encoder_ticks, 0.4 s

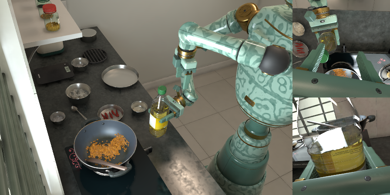R joints 47 39 -98 93 100 72 105, 528 -158 193, 98 21 0, 21 -98 0, 70. L joints 110 -13 -103 56 -98 104 -158, 458 -107 410, 0 0 -100, 20 98 0, 66. Torso joints 499. Camera 1022 610 1107, -37 -65 -66, -89 45 5
2587,2493,936,3107,3187,2863,3244,70,3298,1905,873,2690,929,3235,249,66,499

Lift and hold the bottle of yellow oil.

2519,2426,982,3152,3176,3016,3057,65,3281,1905,868,2698,924,3218,248,66,499
